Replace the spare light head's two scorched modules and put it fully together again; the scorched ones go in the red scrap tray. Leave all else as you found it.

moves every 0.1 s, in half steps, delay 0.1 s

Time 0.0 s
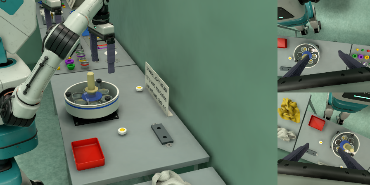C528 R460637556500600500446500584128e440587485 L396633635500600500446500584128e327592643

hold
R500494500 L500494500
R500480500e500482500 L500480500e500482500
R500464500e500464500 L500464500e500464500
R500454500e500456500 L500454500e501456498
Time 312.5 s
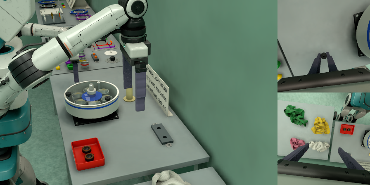C528 R492622463500600500473500596128e429589441 L413706668500600500537500407024e340633673

L566440435500398500500
L565446432500398500500
L569448430500398500500
L571452429498398499500e582458484
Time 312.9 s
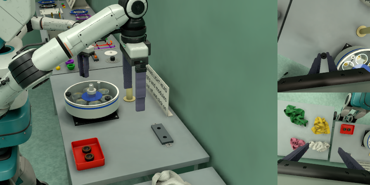C528 R492622463500600500473500596128e429589441 L427693653500600500591501459024e358625672

L569458430498400499500e580456477
L562470437500404500500e573460474
L554484446500412500500
L536496465498434499500
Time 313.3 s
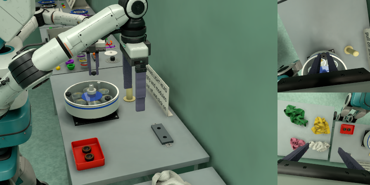C528 R492622463500600500473500596128e429589441 L442684638499600500595501531024e374617666

L518506481498458499500
L508506491498480499500
hold
L501500498
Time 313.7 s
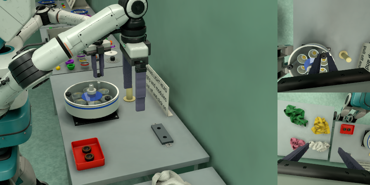C528 R492622463500600500473500596128e429589441 L445685634500600499583500555024e377616665

hold
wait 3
L499506502503500500500
L499514502
L499520502
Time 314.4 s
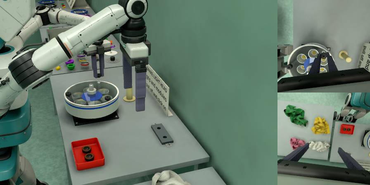C528 R492622463500600500473500596128e429589441 L445686634500600500583500555024e377617665

L500522503
L499520502
L500516500
L500512500
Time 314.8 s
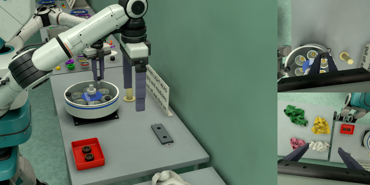C528 R492622463500600500473500596128e429589441 L445690634500600500583500555024e377618666

L500510500
hold
hold
L502504501500528500500
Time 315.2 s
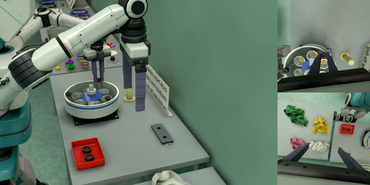C528 R492622463500600500473500596128e429589441 L445692634500600500583500555024e377619666

L502502501500558500500
L502502501500582500500
L502502501500600500500e499504502
L502502501500608500500
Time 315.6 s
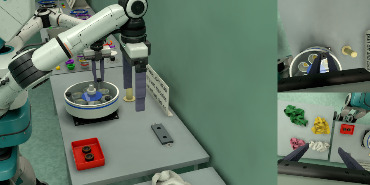C528 R492622463500600500473500596128e429589441 L445692634500600500599500510024e377620666

L502502501500610500500
L502502501500608500500
L502502501500608500500e496500502
L502502501500608500500
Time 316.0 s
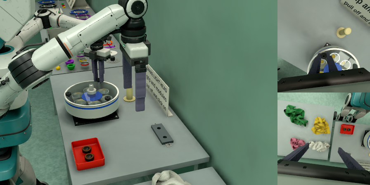C528 R492622463500600500473500596128e429589441 L445692634500600500575500434024e377621666

L502502501500610500500
L500502500498610499500
L500502500500608500500
L500502500500608500500e500502500
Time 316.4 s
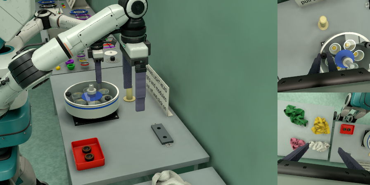C528 R492622463500600500473500596128e429589441 L445692634500600500501500400024e377623666

L500502500498608499500
L500502500500608500500
L500502500500608500500
L500502500500608500500e500500500
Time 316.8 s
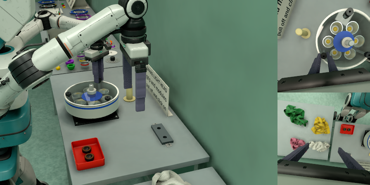C528 R492622463500600500473500596128e429589441 L445692634500600500428500431024e377624667

L500502500500608500500
L500502500500610500500
L500502500500610500500
L500502500500608500500
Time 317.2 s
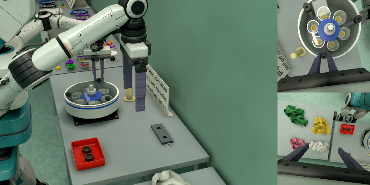C528 R492622463500600500473500596128e429589441 L445692634500600500400500507024e378625667

L500502500500608500500e500500500
L499502502500608500500
L499502502500608500500
L500502500500608500500
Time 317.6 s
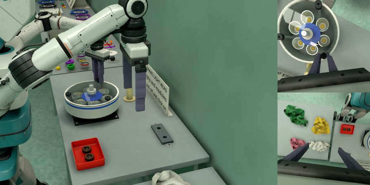C528 R492622463500600500473500596128e429589441 L445692634500600500437500578024e378625667

L500502500500606500500
L502502501500590500500e500500500
L502502501500564500510
L500502500500512500500
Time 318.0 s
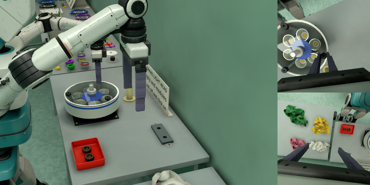C528 R492622463500600500473500596128e429589441 L445692634500600500504500600024e378626667

L500502500500458500500
L500502500500420500500
L500502500500398500500e501492498
L500500500500390500500
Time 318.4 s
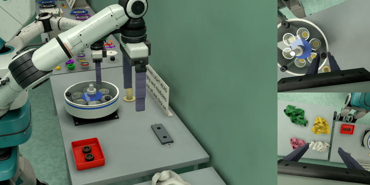C528 R492622463500600500473500596128e429589441 L445692634500600500468500595034e378626667

L500498500500390500500
L500500500500390500500
L500500500500390500500e497494500
L500500500500392500500
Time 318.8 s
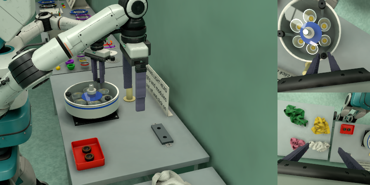C528 R492622463500600500473500596128e429589441 L445692634500600500408500540034e378625667

L500498500500392500500
L500500500500390500500
L502500501500390500500e497494500
L502500501500392500500
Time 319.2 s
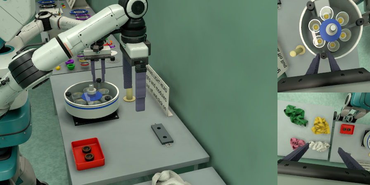C528 R492622463500600500473500596128e429589441 L445692634500600500409500459034e378624667

L501500498500392500500
L500500500500390500500e498490499
L500500500501390498500
L500500500501392498500
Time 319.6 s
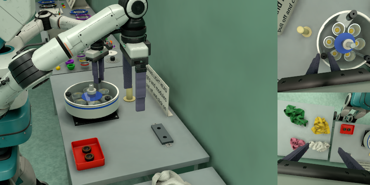C528 R492622463500600500473500596128e429589441 L445692634500600500469500405034e377622666

L500500500500392500500
L500500500500390500500
L500500500500390500500e498490499
L500500500500392500500
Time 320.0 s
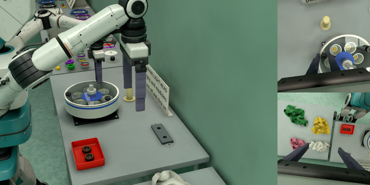C528 R492622463500600500473500596128e429589441 L445692634500600500550500413034e377621666

L500500500500392500500
L500500500500390500500
L500500500500390500500e500488497
L500500500500392500500
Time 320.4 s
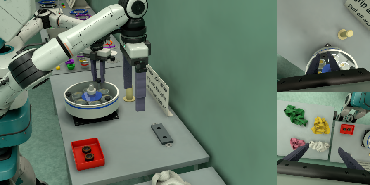C528 R492622463500600500473500596128e429589441 L445692634500600500598500478034e377620666

L500500500500394500483
L500500500500408500500
L500500500500430500500
L500500500500462500500
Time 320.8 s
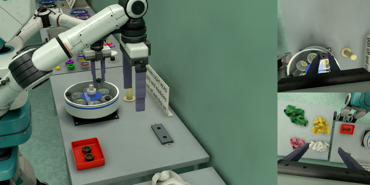C528 R492622463500600500473500596128e429589441 L445692634500600500587500549025e377619666

hold
L500500500500498500500
L502500501500500500490
hold
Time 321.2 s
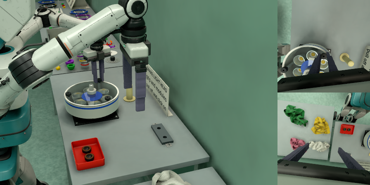C528 R492622463500600500473500596128e429589441 L445692634500600500581500559025e377619666

hold
L502500501500528500500
L502500501500558500500
L501500498500582500500e500500500
L501500498500600500500
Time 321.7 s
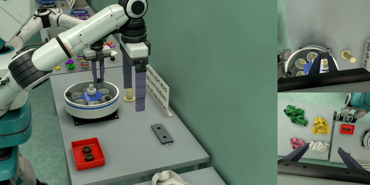C528 R492622463500600500473500596128e429589441 L445692634500600500595500533025e377620666

L501500498500608500500
L500500500500610500500
L500500500500610500500e499502502
L500500500500610500500
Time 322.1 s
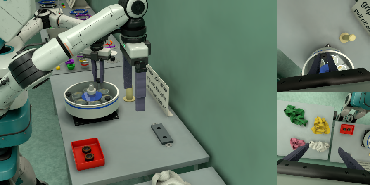C528 R492622463500600500473500596128e429589441 L445692634500600500588500453025e377621666

L500500500500610500500
L500500500500608500500
L500500500500608500500
L500500500500610500500e496502502
